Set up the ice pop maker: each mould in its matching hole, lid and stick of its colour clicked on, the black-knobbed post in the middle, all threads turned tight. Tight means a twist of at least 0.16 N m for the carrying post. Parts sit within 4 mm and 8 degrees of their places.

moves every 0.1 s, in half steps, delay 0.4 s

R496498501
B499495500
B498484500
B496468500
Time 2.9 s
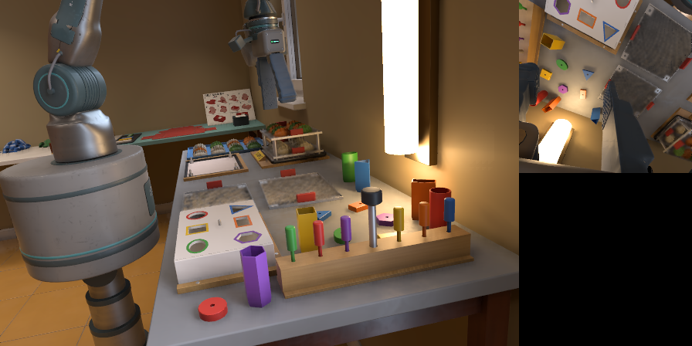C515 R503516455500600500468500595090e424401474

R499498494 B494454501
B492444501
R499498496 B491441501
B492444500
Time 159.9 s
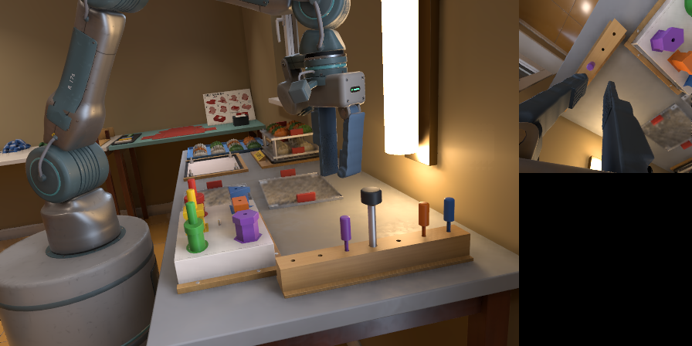C515 R525539393499600500448500586030e438449426

R572524495
R544528497500498498500
R522528499
R506516501
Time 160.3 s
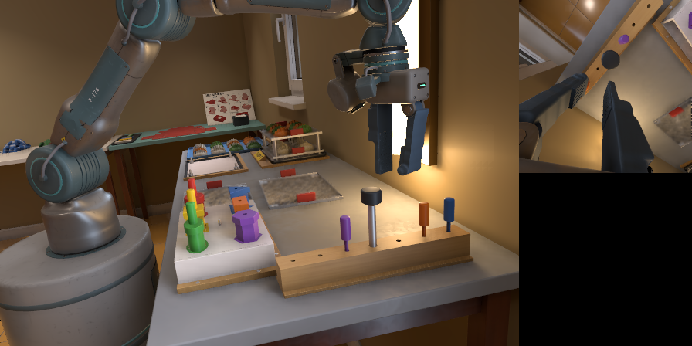C515 R547541392499600500445499584030e456464422

hold
hold
hold
hold
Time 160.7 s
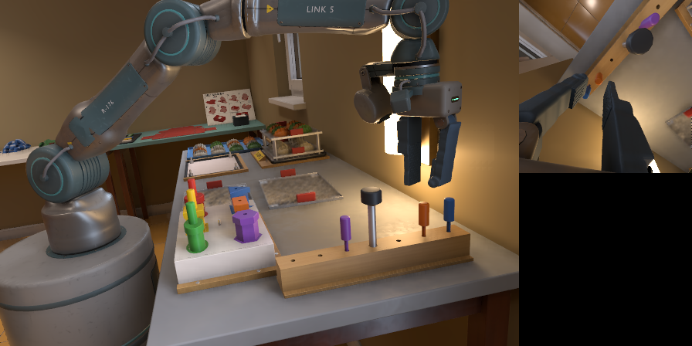C515 R556547391499600500445500583030e466476420

R498510500
R498522500
R498538500
R498544500
R498544500
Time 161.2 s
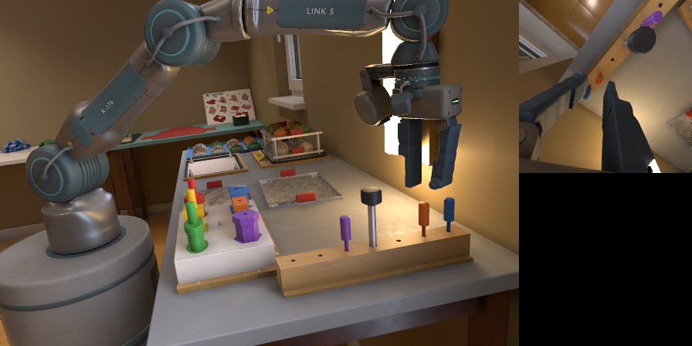C515 R556547391500600500445500583030e466476420

R498536500
R498526498
R498518498
hold
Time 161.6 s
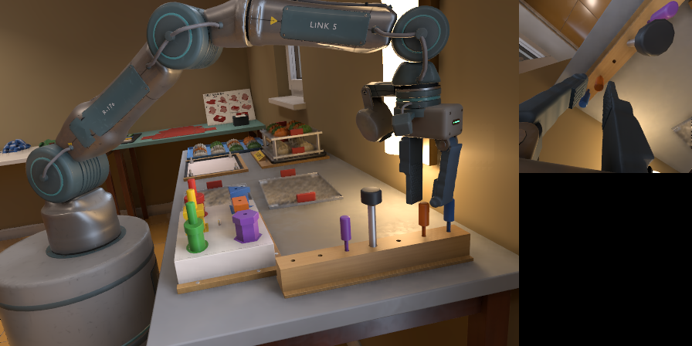C515 R556555391500600500445500583030e467477420

hold
hold
R496496501498500500470
hold
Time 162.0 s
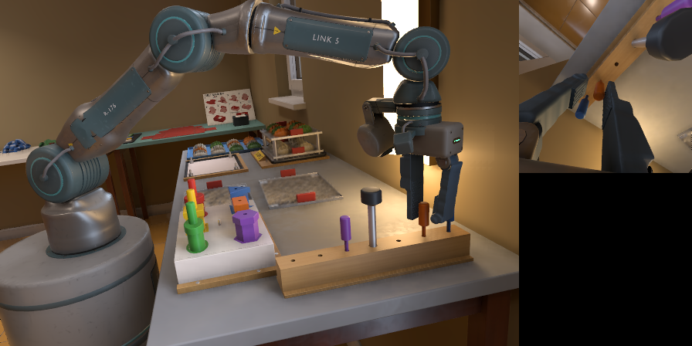C515 R557561390500600500444500583030e468479419

R498498502
hold
hold
hold
R496488501
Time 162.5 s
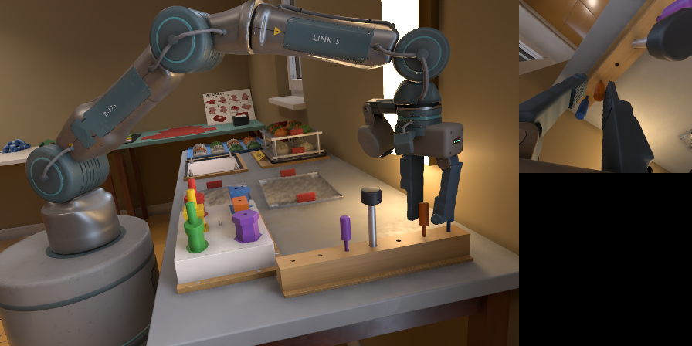C515 R557561390500600499444500583029e468479420

R496470501
R492444503
R487418506
R464414516
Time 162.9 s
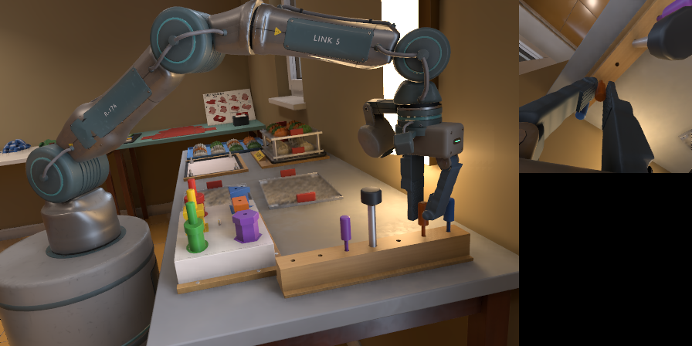C515 R557561390499600499445500583014e468479420

R430430529500498500500
R405454541500496500500
R394466545
R394474545502496502500
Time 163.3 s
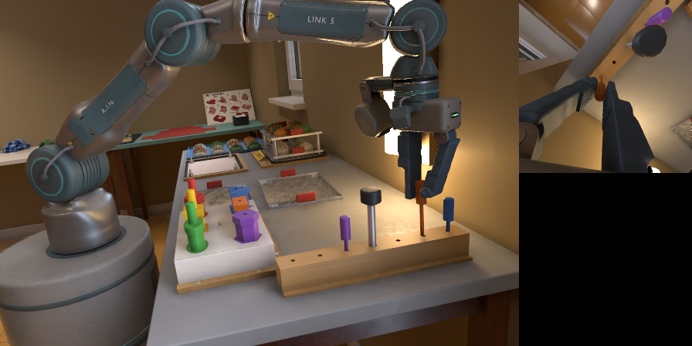C515 R555549391500600499445501583015e466476420

R394478545502496502500
R394478545500496502500
R392478547500496502500
R392478545500496502500
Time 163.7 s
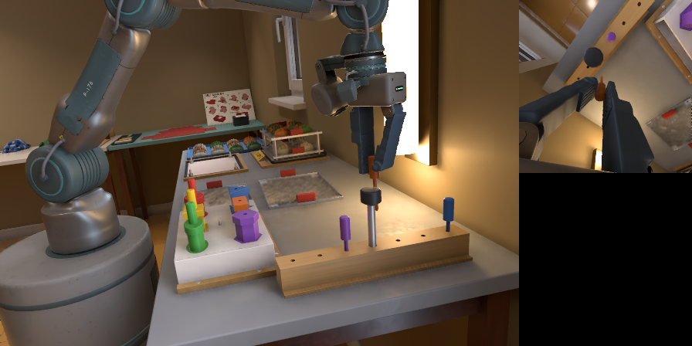C515 R537541399501600499443501582014e450457426

R392478545502496502500
R394478545502496502500
R394480547500496502500
R398484544500496502500
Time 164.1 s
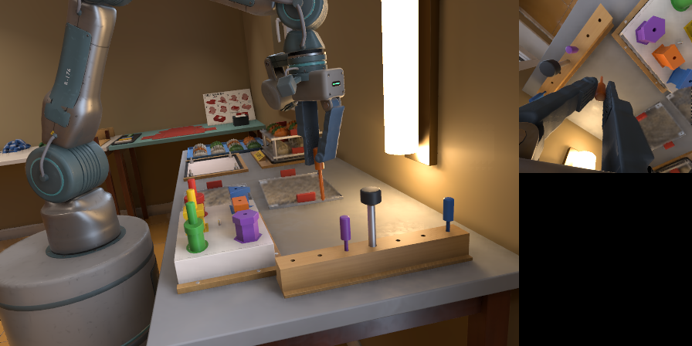C515 R515537408500600499440501580014e431444433

R403490541500496502500
R420500533500496502500
R447510522
R474512512
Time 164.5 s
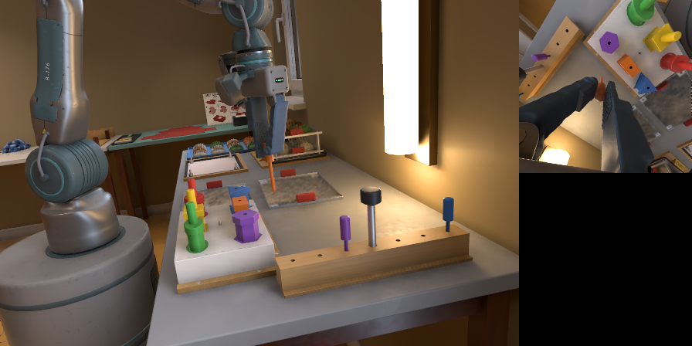C515 R494533417501600499438501578014e410436439

R490506504
R496500501502500500500
hold
hold
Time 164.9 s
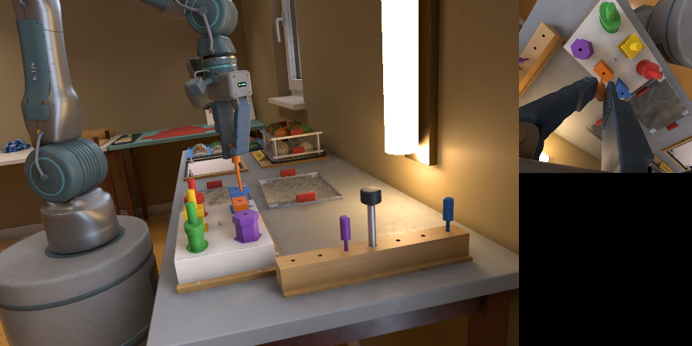C515 R480534423500600499436501577014e395433444

R498506498498502502500
R498516498
R498520498498502502500
R498518498
